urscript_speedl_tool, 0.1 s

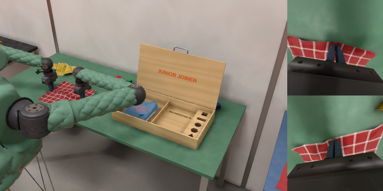R -419 1159 1660, 0 100 0, -46 0 -89, 2. L -670 1159 1791, 0 100 0, 47 0 88, 7. Base. Camera 1172, 0 56 83, 100 0 0

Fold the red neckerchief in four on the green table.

speedl(in_tool([0.008, 0.004, 0.000, -0.03, 0.04, -0.04]), a=5) # right
rq_move(246) # right
speedl(in_tool([0.000, 0.000, 0.000, 0.00, 0.00, 0.00]), a=5) # left
rq_move(247) # left
set_base([0.000, 0.000, 0.00])
